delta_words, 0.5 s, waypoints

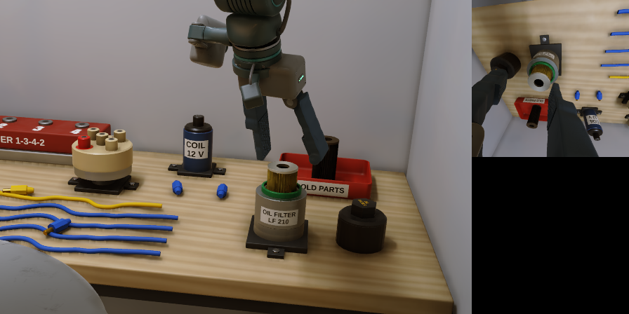R 58 289 869, 15 95 27, -89 1 45, 70. Camera 429, 1 33 94, 100 -4 0

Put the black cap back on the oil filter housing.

R right 68 up 8 near 22 tipnear 14 ccw 36 tipright 1 open 18
